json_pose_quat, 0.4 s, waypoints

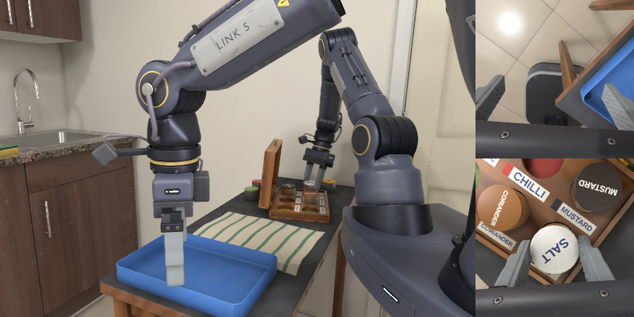R 71 -620 67, 26 10 -96, 35 -94 0, 51. L 510 64 182, 0 0 -100, 0 -100 0, 110. Base. Camera 481 501 411, -12 -97 -21, -99 12 1
{"right": {"position": [0.071, -0.620, 0.067], "rotation": [0.026, -0.974, -0.177, -0.136], "gripper": 0.051}, "left": {"position": [0.510, 0.064, 0.182], "rotation": [0.001, -1.000, 0.000, 0.001], "gripper": 0.110}, "base": [0.000, 0.000, 0.000]}

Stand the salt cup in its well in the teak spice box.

{"right": {"position": [0.071, -0.620, 0.050], "gripper": 0.040}, "left": {"rotation": [0.000, -1.000, 0.000, 0.000]}}
